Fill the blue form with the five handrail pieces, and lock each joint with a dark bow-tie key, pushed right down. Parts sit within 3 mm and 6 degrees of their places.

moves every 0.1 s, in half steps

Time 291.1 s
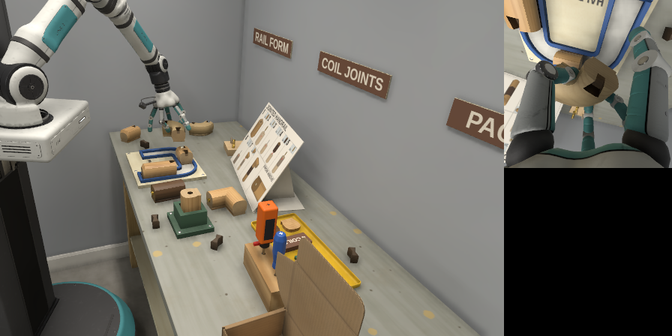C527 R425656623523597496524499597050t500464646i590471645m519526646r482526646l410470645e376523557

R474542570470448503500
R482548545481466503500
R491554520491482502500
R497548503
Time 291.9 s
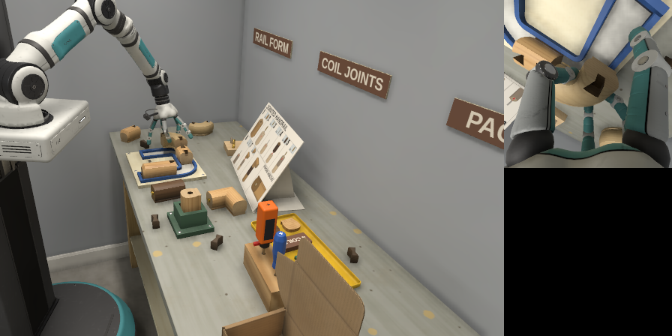C527 R422672631522597488501512599050t500464646i590471645m519526646r482526646l410470645e377540571

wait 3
R499496498
R499496496m491478489r510476487
hold
hold
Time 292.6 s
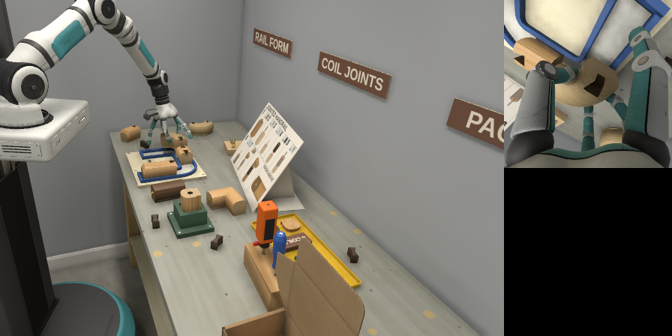C527 R422672631522597488501512599050t500464646i590471645m519526646r482526646l410470645e377540571

hold
R503506488500498498500
R507516481499498496500
R504518485
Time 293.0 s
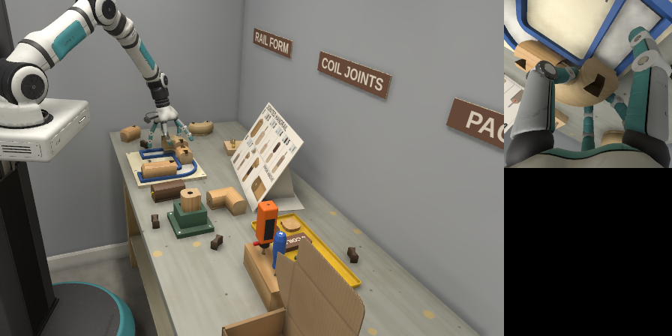C527 R424675628524596488500512599050t500464646i590471645m519526646r482526646l410470645e378541571

R499516496
R498514500
R498514500
R499512498
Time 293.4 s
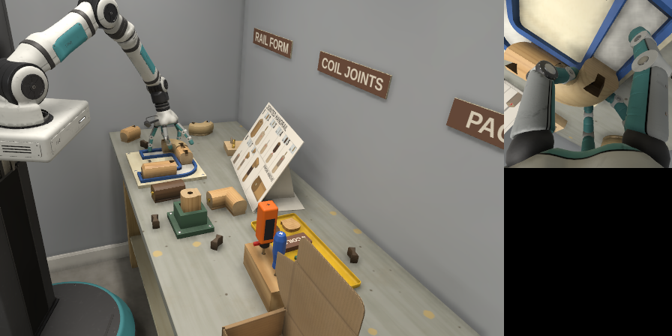C527 R424679628524596488500512599050t500464646i590471645m519526646r482526646l410470645e378543573

R499506498
R499500498
hold
R499498498
Rt501528486m490479490r509476488
Rt501522490m492484493r509483491
Rt500508498m497494498r502493498
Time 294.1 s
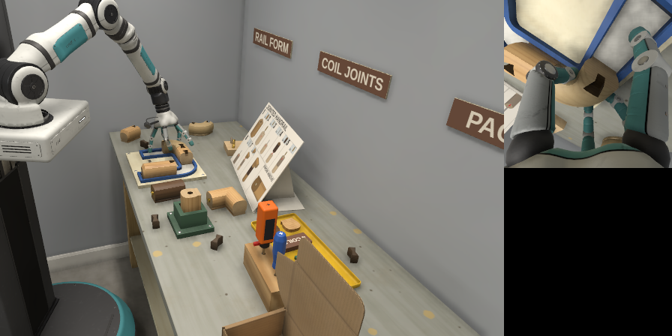C527 R424680628524596488500512599050t500464646i590471645m519526646r482526646l410470645e379544573

Rt500499500m501500500r500501500
Rm501500500
Rm501500500r500501500
R499500498t500500499m501500500r499500500
